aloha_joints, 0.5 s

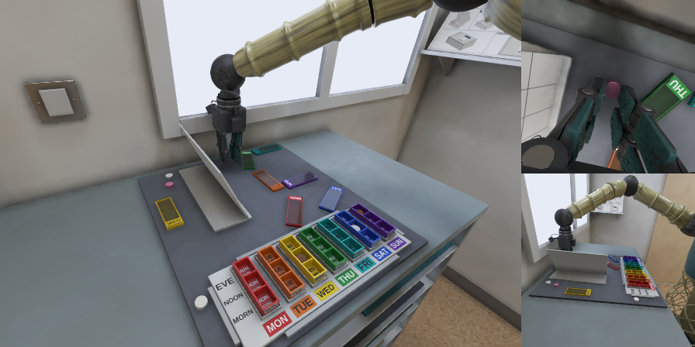R joints 118 22 35 73 -47 -62 44, 921 -225 46, 1 0 -100, -30 -95 0, 19. Torso joints 624. Base. Camera 447 229 398, 52 -67 -53, -77 -64 4
[2.067, 0.383, 0.606, 1.272, -0.820, -1.080, 0.771, 0.17, 0.624, 0.000, 0.000, 0.000]

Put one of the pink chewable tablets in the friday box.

[2.248, 0.449, 0.556, 1.617, -0.872, -0.990, 0.939, 0.14, 0.623, 0.000, 0.000, 0.000]
